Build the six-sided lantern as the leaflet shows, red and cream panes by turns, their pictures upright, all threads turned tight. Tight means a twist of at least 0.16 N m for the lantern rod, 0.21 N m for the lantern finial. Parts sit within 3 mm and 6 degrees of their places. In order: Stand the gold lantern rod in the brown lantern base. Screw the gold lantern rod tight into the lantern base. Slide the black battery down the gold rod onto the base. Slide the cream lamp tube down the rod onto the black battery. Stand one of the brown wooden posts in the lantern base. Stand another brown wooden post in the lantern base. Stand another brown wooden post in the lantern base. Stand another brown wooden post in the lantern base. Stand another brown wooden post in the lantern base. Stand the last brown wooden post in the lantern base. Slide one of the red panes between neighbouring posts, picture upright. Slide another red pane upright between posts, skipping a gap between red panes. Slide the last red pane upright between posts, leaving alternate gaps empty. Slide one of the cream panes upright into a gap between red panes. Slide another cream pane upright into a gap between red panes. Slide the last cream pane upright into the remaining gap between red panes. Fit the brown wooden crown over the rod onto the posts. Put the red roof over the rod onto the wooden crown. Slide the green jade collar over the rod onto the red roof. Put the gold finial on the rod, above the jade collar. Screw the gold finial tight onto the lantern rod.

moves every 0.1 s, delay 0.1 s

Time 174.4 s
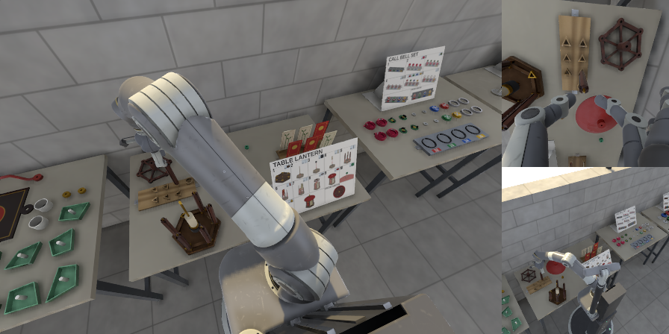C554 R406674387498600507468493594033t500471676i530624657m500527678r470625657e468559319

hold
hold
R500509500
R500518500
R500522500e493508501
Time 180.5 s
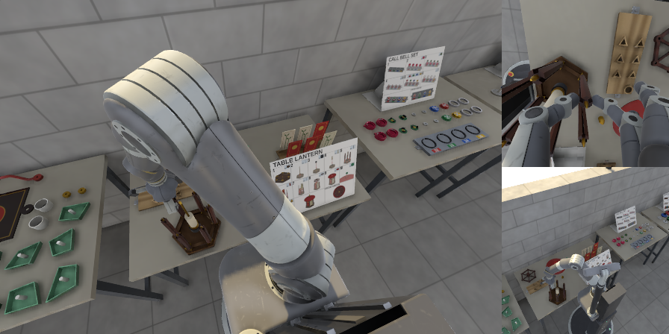C554 R424685342497600507466492594022t500476675i530594676m500522678r470595676e478541298

Ri500517491r500520489
Ri500517490r500520488
Ri500516489r500517488
Ri500513490m500501500r500511491
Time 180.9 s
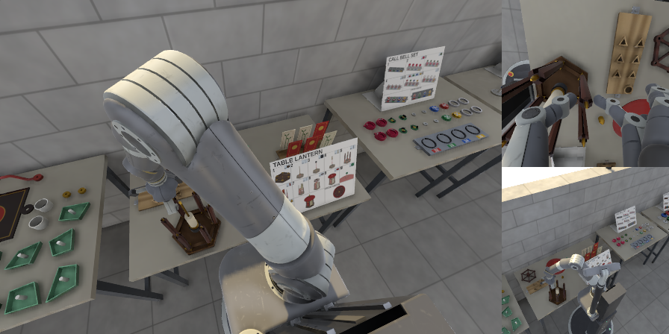C554 R424685342497600507466492594029t500472676i530611667m500525678r470614665e478541298

Ri500510492
R500499500i500506495r500504497
hold
R500498500r500501499
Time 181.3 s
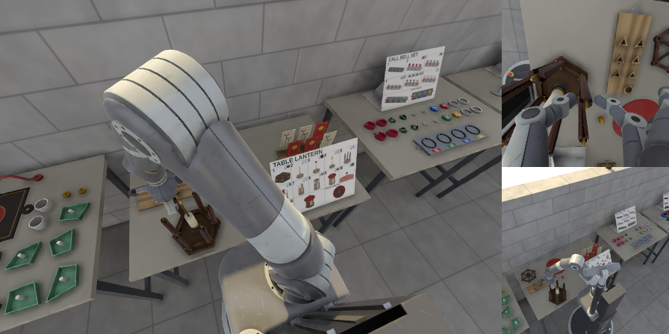C554 R424685342497600507466492594030t500472676i530623658m500526678r470624657e478541298

R500489500i500501499
R500478500t500503500m500496500
R501465500t500504500m500495500
R500455500499500499500m500495500
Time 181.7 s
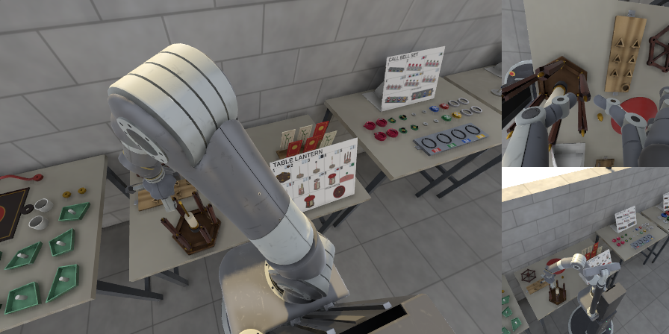C554 R424678342497600507466492594028t500473675i530624657m500524678r470624657e481539297

R500454500498500499500t500504500m500496500
R500461501497500498500t500501500m500498499
R500472501496501498500t500506498i500497503m500490496r500497503
R499482501496500498500t500501500i500500501m500498499r500501500
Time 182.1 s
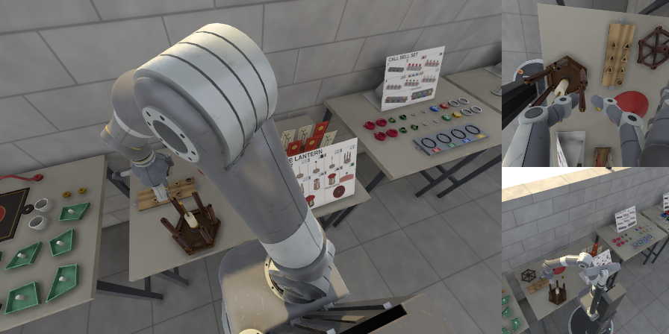C554 R424659342498600504466495594019t500477675i530625657m500520677r470624657e491533293

R500490501t500506498i500496504m500491497r500496503
R500494500498500499500t500510497i500493506m500486495r500494505
R500497500t500499500i500501499m500502501r500501499
Rt500497502m500509504r500503497
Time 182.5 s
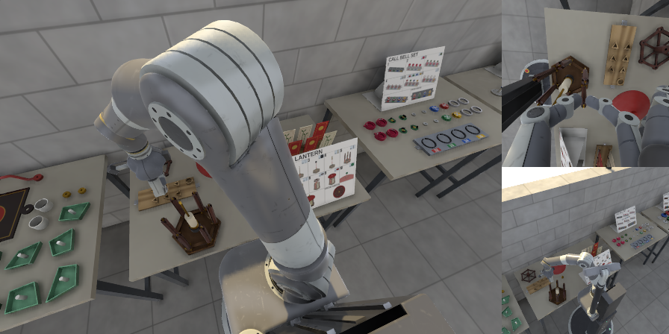C554 R424655342499600500466499594001t500484673i530618663m500507673r470617664e492533293

Ri500505496r500505496
Ri500505496r500505496
Ri500503497
Rr500505496 B500500494
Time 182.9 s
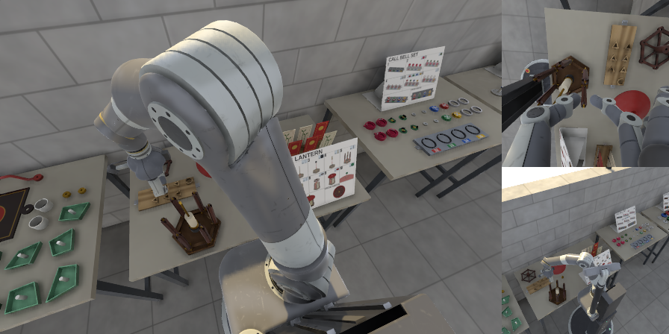C554 R424655342499600500466500594016t500479676i530623658m500519678r470621661e492533293

Ri500502498 B500500485
Ri500503497 B500500474
R501500501 B500500464
R501500501 B500500454
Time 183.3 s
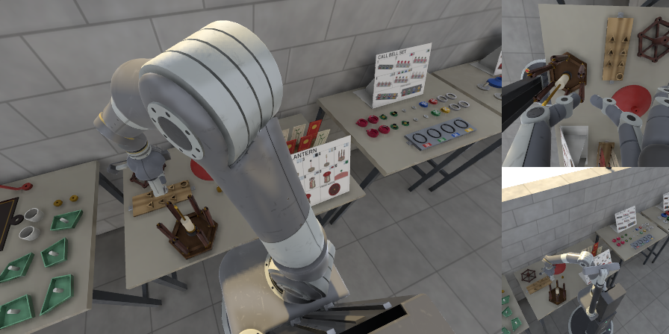C554 R424655342500600500466499594017t500479676i530622659m500519678r470624657e492533292

R501500501 B500500446
R501500501500501500500 B500500439
B500500433
R501499500 B500500427
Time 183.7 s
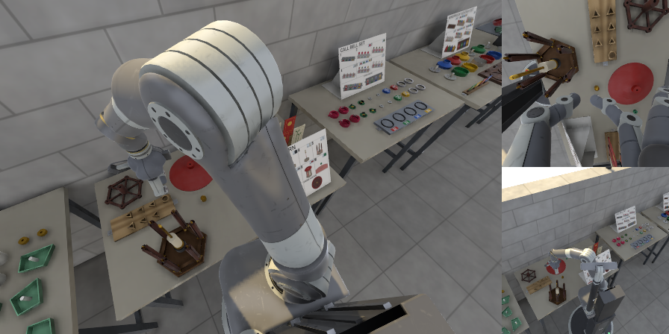C554 R424655343500600500467499594017t500479676i530622659m500519678r470625657e491533292

B500500424
B501500423
B501500423
B500500425
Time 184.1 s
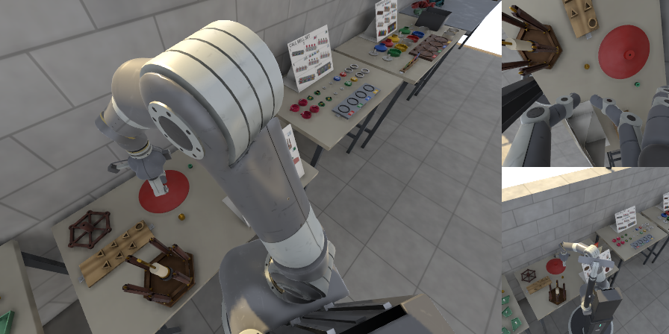C554 R425655343500600500467500594017t500479676i530622659m500519678r470625657e491533292

R500500500 B500500427
B500500431
B500500437
B500500445
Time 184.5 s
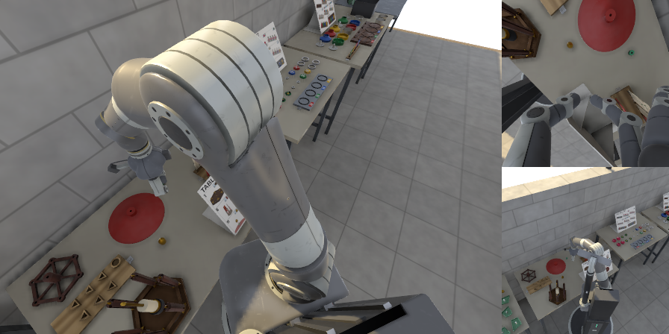C554 R424655343500600500467500594017t500479676i530622659m500519678r470625657e491533292

B500500453
B500500462
R500500499 B501500471
B501500482
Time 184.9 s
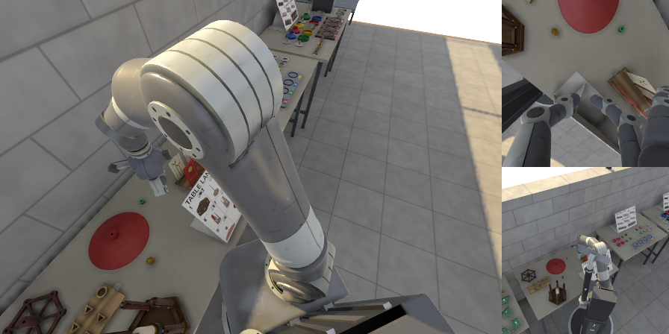C554 R424655343499600500467500594017t500479676i530622659m500519678r470625657e492533293

R499500499
R499500499500499500500 B506500507
B519501524
R499501501 B532501540
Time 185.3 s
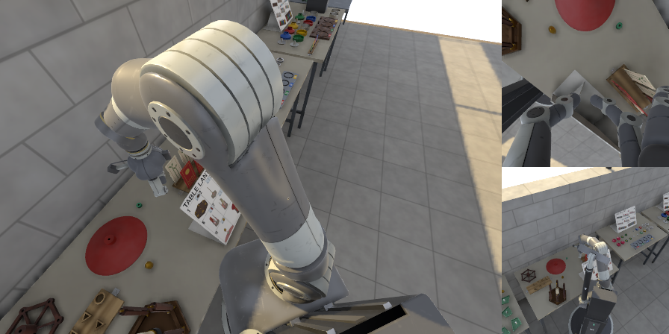C554 R424654343499600500466499594017t500479676i530622659m500519678r470625657e492533293

B542502551
R499500500 B548503559
B549503560
B544502554
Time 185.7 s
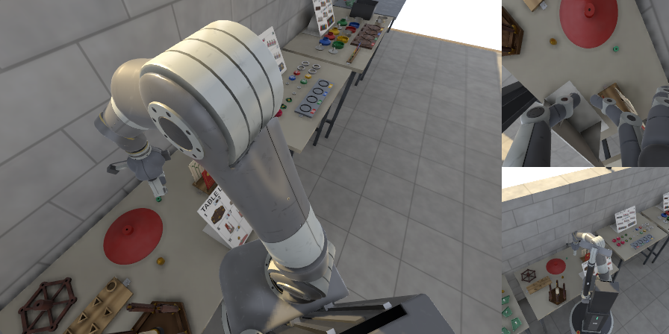C554 R424655342499600500466500594017t500479676i530622659m500519678r470625657e494533291

B536502545
B525501531
R501499499 B511500513
R502499501 B500500508
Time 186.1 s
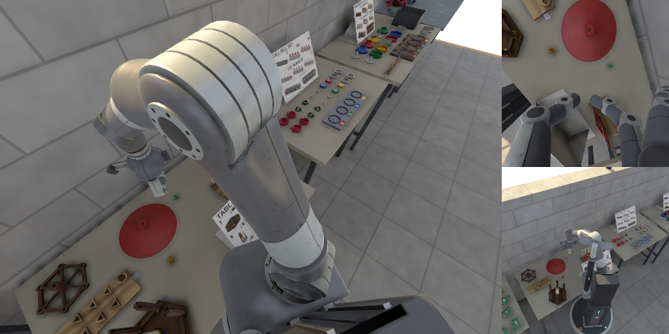C554 R424655342500600500466500594017t500479676i530622659m500519678r470625657e493533292

B494500518
R500500498 B491500533
B488500546
B485500555
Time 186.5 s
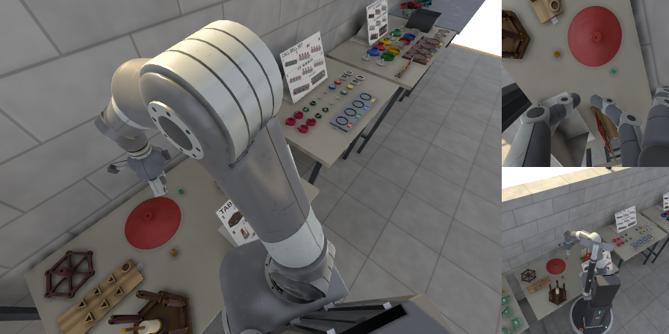C554 R424655342499600500466500594017t500479676i530622659m500519678r470625657e493533294

R500499499 B483499564
B481499570
R499500499 B480499573
B480499575
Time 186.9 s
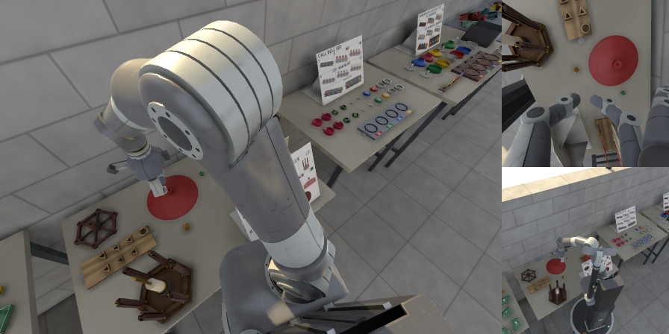C554 R424655342500600500466500594017t500479676i530622659m500519678r470625657e493533295

B480499575
B480499572
B482499567
B484499559
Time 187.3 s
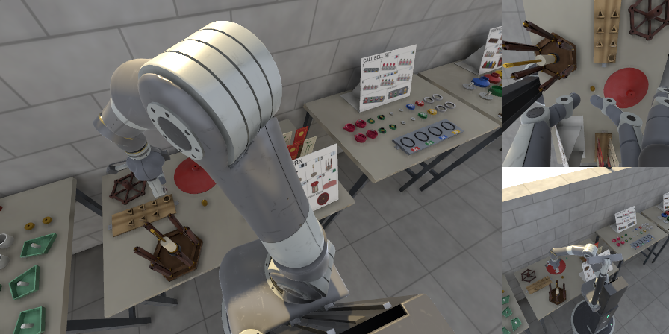C554 R424655342500600500466500594017t500479676i530622659m500519678r470625657e493533295

R501500501 B487499548
B490499536
B493500523
R501500502 B497500509
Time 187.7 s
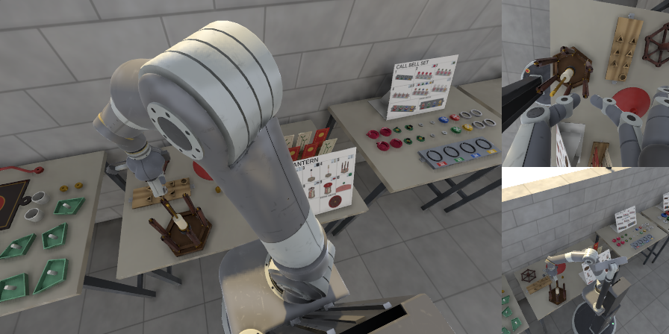C554 R424655342500600500466499594017t500479676i530622659m500519678r470625657e492533294

hold
R501500502
hold
hold
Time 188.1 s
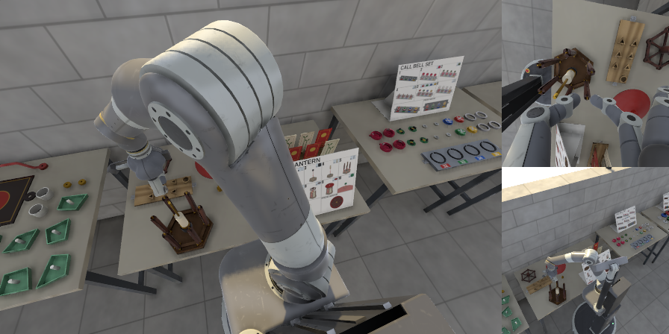C554 R424655342499600500466500594017t500479676i530622659m500519678r470625657e492533293

hold
hold
R510501505
R521502512
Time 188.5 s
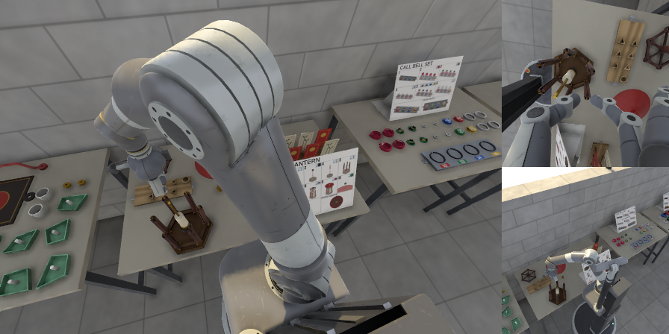C554 R425655343499600500466500594017t500479676i530622659m500519678r470625657e492533293

R533504519501501501500
R542505524
R547505526501502500500
R548505527501502500500
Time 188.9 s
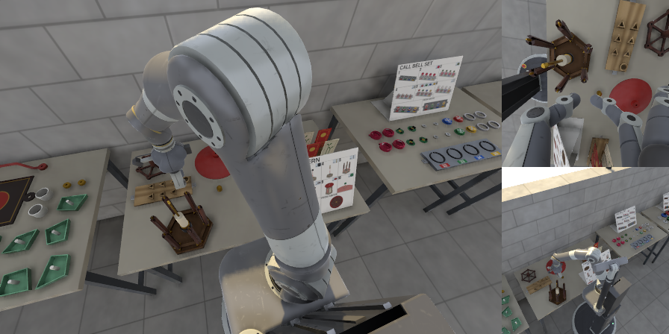C554 R440657352499600501467498595017t500479676i530622659m500519678r470625657e498531294

R549506527501501500500
R549506527502501500500
R550506527502502500500
R549506527
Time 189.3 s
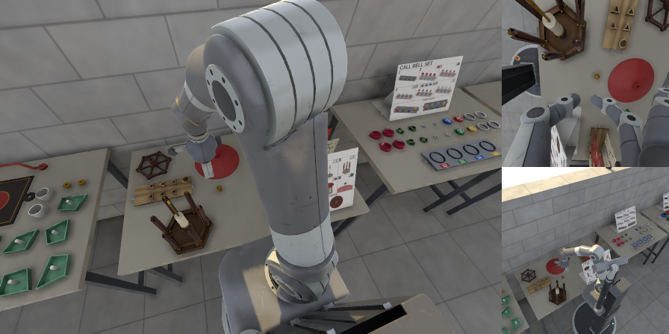C554 R462659364498600503470496595017t500479676i530622659m500519678r470625657e505529296

R549506528501501500500
R549506528502502500500
R549506528
R549506527501502499500
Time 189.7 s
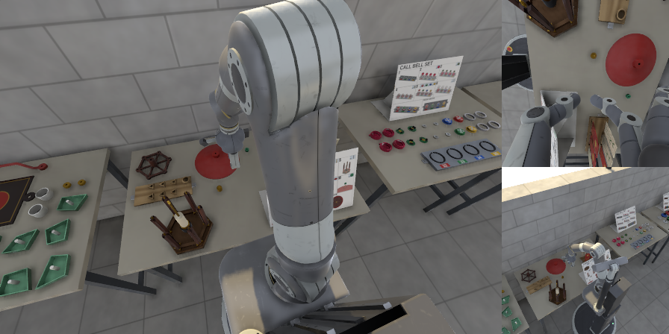C554 R484662377497600505472494596017t500479676i530622659m500519678r470625657e509529301

R549506528502502499500
R549505528
R549505527501501500500
R549506527502502500500
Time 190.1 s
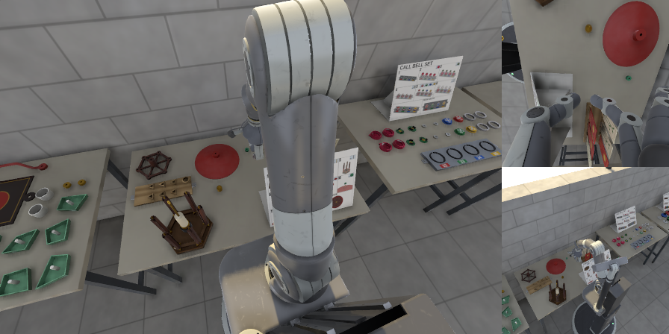C554 R506665390498600507473493596017t500479676i530622659m500519678r470625657e512531309

R549507527502502500500e507509522
R549506527e508510524
R549506528502501500500e511511525
R549507528502502500500
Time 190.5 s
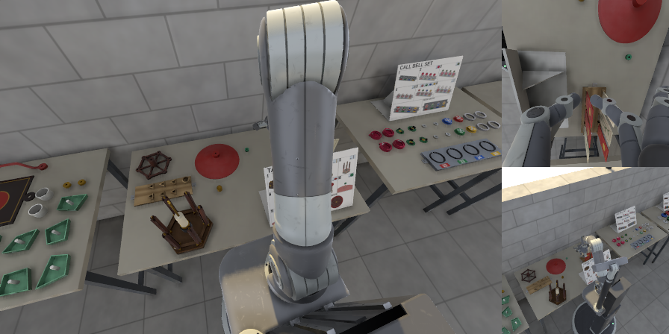C554 R528667402497600508475491597017t500479676i530622659m500519678r470625657e516536319

R549510526502502500500
R546513525
R537518520502501500500
R526521515
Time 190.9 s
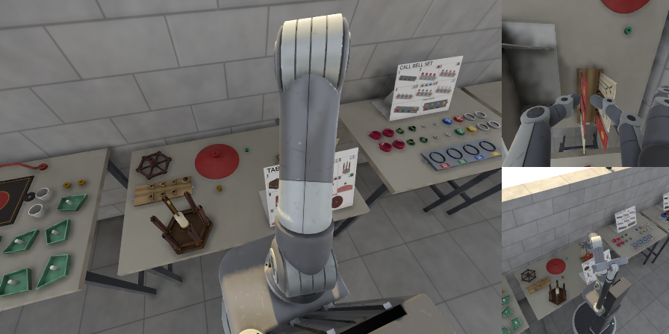C554 R549673414497599510478490597017t500479676i530622659m500519678r470625657e523542332

R514520508
R505516503
R501510500
R500505499
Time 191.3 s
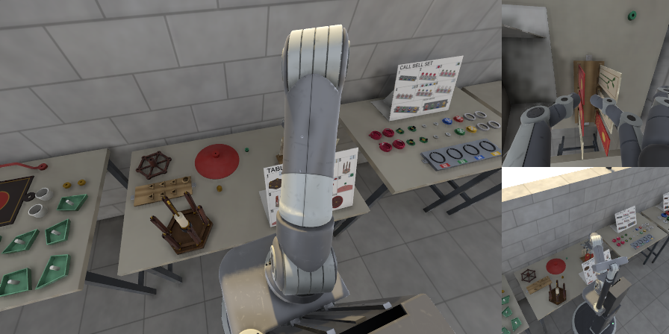C554 R555681417497599511478489597017t500479676i530622659m500519678r470625657e527548339

R499502500
R499501500
hold
hold
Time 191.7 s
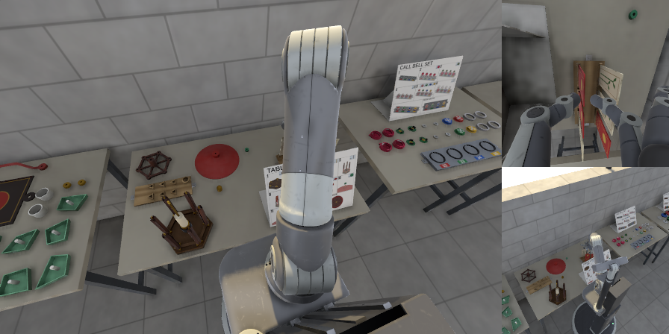C554 R554682417497599511478489597017t500479676i530622659m500519678r470625657e527549340

hold
R498510500500499500500
R497519500500498500500
R498520500
R499515500501499500500t500504500i500503497m500496500
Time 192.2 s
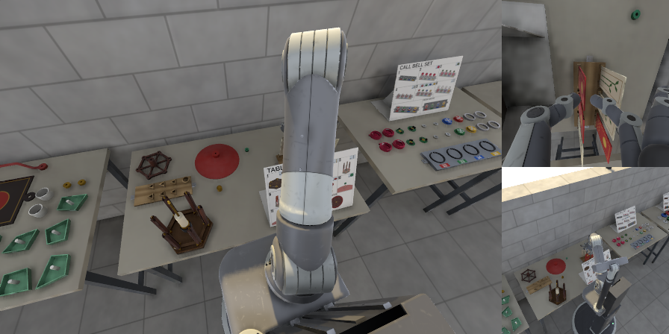C554 R554686417497599511477489597017t500479676i530622659m500519678r470625657e528551342

R500510500t500505500m500495500
R500506500m500495500
Rt500505500i500503497m500495500
Rt500505500m500495500
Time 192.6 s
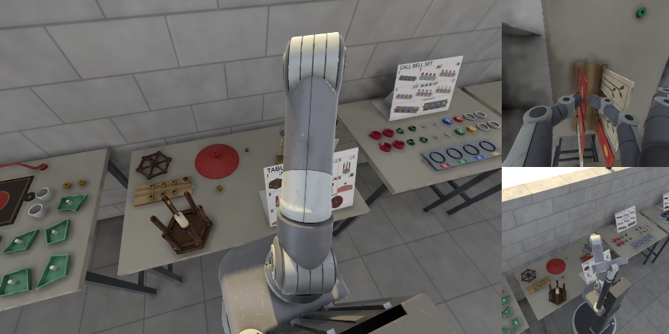C554 R553691417497599512476488596009t500483676i530622660m500515678r470625657e528553344

Rt500505500m500495500
R500500500t500505500m500495500
Rt500501500m500499500
Rt500508496i500502498m500485493r500497502
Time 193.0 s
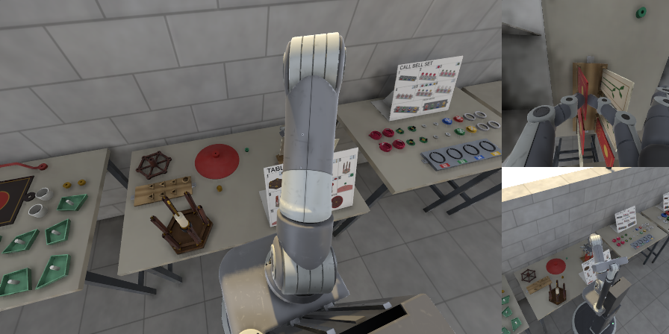C554 R553691417497599512476488596000t500487676i530621660m500511679r470625657e529553344

R500498500t500517491i500499501m500471483r500494505
R500488500t500524486i500495504m500462475r500493506
R499476500i500493506m500463477r500492506
R497466497i500492506r500492506
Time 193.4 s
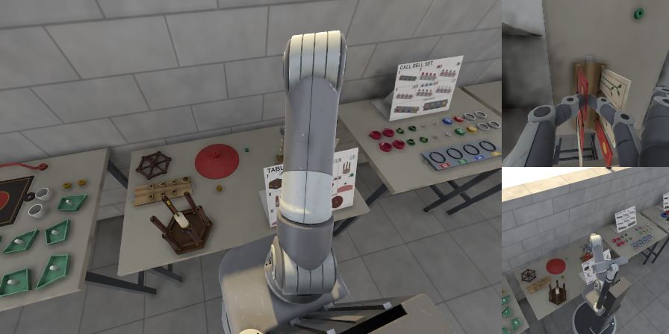C554 R553688417497599512476488596000t500489675i530617663m500509677r470619662e528552343

R492461495t500523488i500493505r500492506
R481461489r500492505
R469465482i500499501r500492505
R460471476r500492505
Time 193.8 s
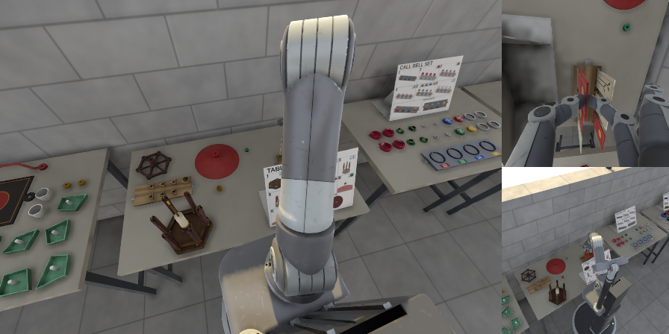C554 R547671413497599512476487596000t500489675i530607671m500509677r470609669e525543333

R454477473i500501499r500492505
R451482471r500492504
R451484470
R451485469i500497502m500463477
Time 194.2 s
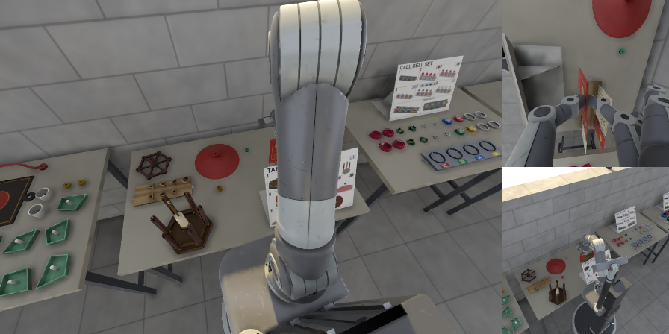C554 R527661401497599513476487596000t500489675i530607671m500509677r470599675e519534316

R451486468i500496502r500497501
R451486467
R452485466
R454485465i500496502
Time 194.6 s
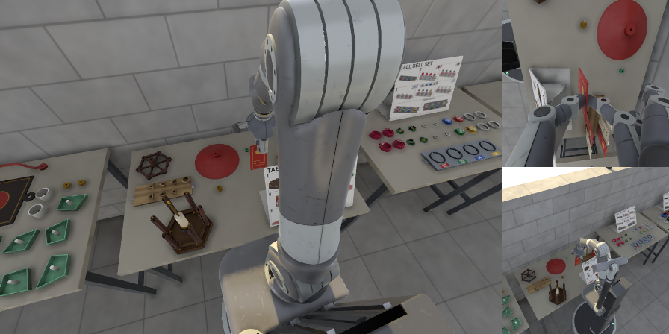C554 R505654386497599513476487596000t500489675i530603673m500509677r470595676e518528300

R455485465
R455485464499499500500i500496502
R456485463
R458486461i500497501
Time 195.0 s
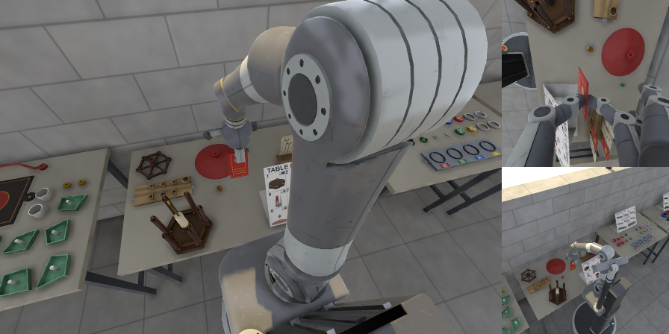C554 R485648370498599513475487596000t500489675i530600674m500509677r470595676e521525288

R458486460
R459485459i500497501
R461485458
R463485456
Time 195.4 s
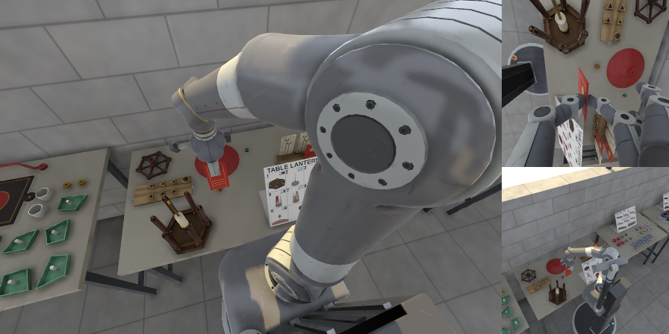C554 R467641352498599513475487596000t500489675i530596676m500509677r470595676e526524279

R464485455
R465486455
R465486455
R465489455
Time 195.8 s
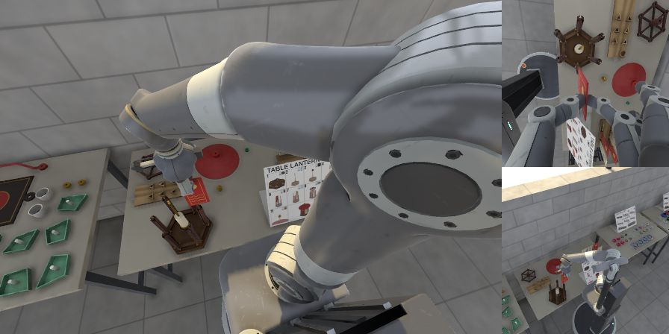C554 R451635332498599513475487596000t500489675i530596676m500509677r470595676e528524275

R466493457
R472501465
R479509474499499501500
R488514485
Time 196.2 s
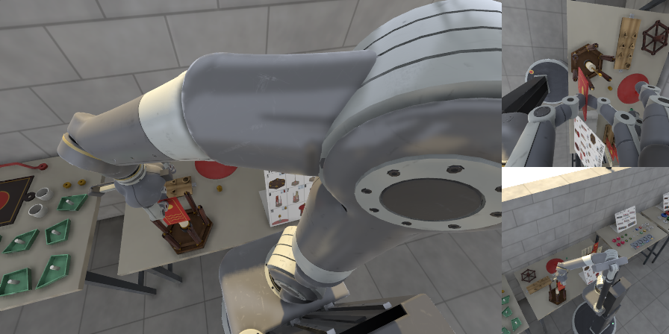C554 R438633314498599513475487596000t500489675i530596676m500509677r470595676e525524275

R495515493
R498511498
R500506500
R501503501
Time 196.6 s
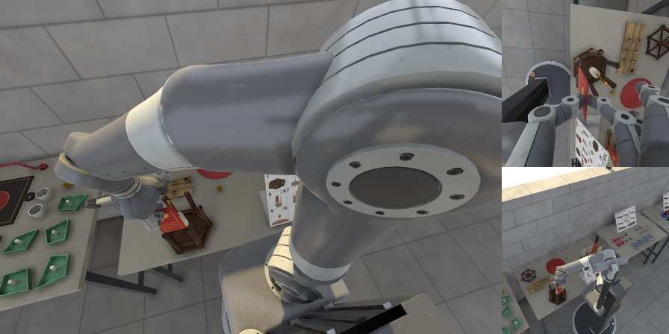C554 R435639311497599512474488596000t500489675i530596676m500509677r470595676e521524277

hold
hold
hold
hold
R500503498502501501500
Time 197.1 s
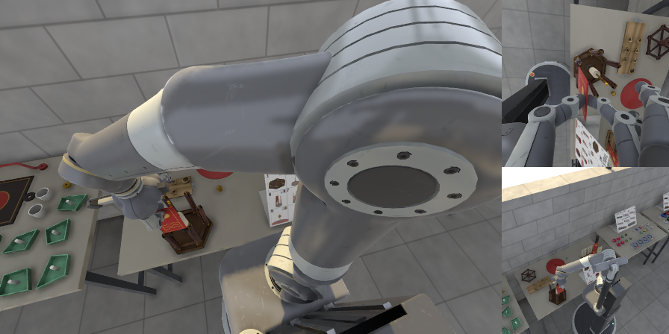C554 R435639311497599512475488596000t500489675i530596676m500509677r470595676e521524277

R500507497504501501500
R500510498
R500512500
R500512501
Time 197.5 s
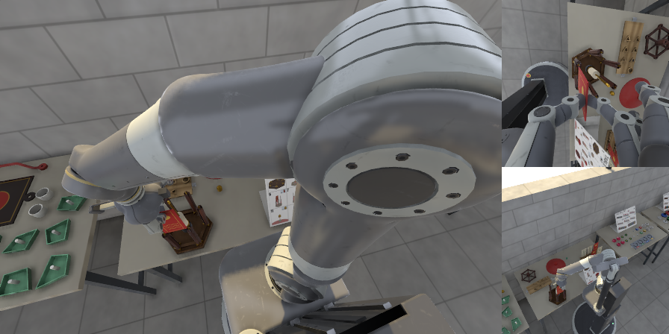C554 R435643311496599515476484596000t500489675i530596676m500509677r470595676e520524277

R500510500
R501507499
R501505500
hold
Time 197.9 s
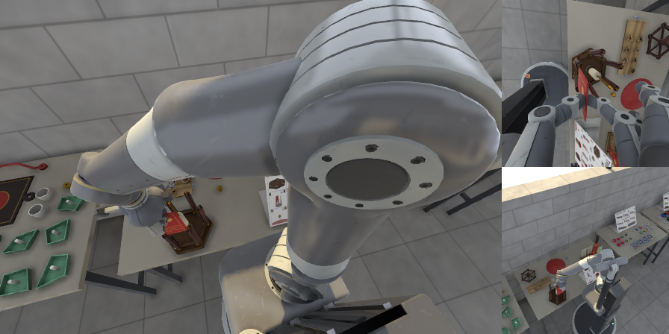C554 R435647311496599515475484596000t500489675i530596676m500509677r470595676e518525278

R500500500
hold
hold
R500511500
R500523500
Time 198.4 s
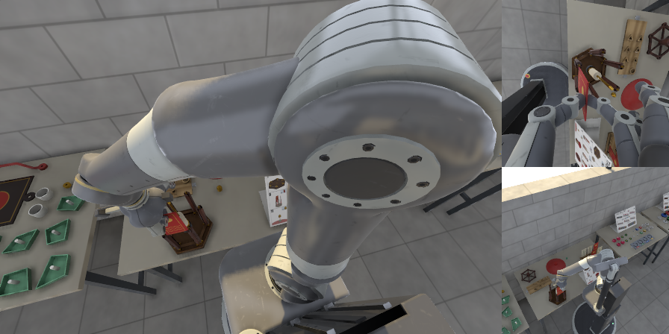C554 R435648311496599515476484596000t500489675i530596676m500509677r470595676e518525278

R500534500
R500541500
R500543500e469507511
R500543500
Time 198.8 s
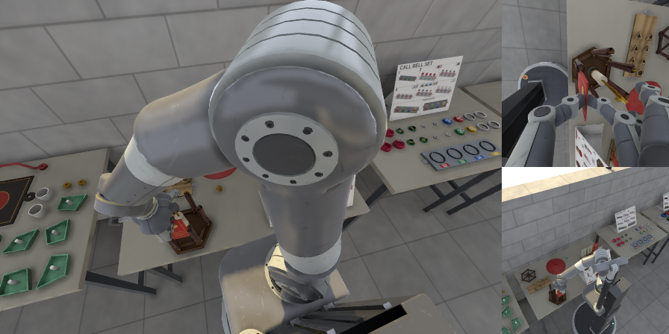C554 R435664311496599515475485596000t500489675i530596676m500509677r470595676e509526283

R500541499
R501537500
R501527500
R501517500t500517492i500499500m500471484
